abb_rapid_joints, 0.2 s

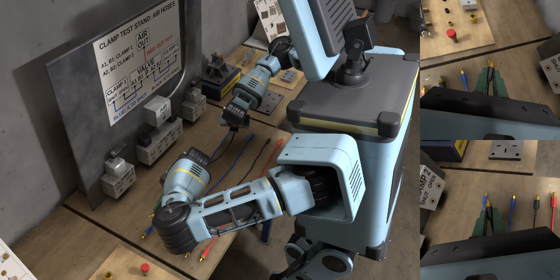R joints 95 22 -113 103 58 -103 -26, 441 -204 100, 25 -60 -76, -92 -39 0, 14. L joints 78 44 -94 112 36 -106 -49, 447 310 102, 31 58 -75, 88 -48 0, 14. Torso joints 498. Base. Camera -71 878 1082, 38 -64 -67, -86 -51 1
T_ROB_R: MoveAbsJ [94.7,22.4,-113.4,102.9,58.0,-103.1,-26.1], vmax, fine, tool0;
T_ROB_R: g_MoveTo 13.7;
T_ROB_L: MoveAbsJ [78.5,44.0,-93.6,111.7,36.0,-106.2,-49.0], vmax, fine, tool0;
T_ROB_L: g_MoveTo 13.7;
Set_torso [498.4];
Set_base [0.0,0.0,0.0];

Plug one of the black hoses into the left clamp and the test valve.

T_ROB_R: MoveAbsJ [96.6,19.6,-113.5,105.6,56.3,-102.7,-30.1], vmax, fine, tool0;
T_ROB_R: g_MoveTo 0.0;
T_ROB_L: MoveAbsJ [80.4,46.0,-94.9,116.4,34.0,-103.9,-54.3], vmax, fine, tool0;
T_ROB_L: g_MoveTo 0.0;
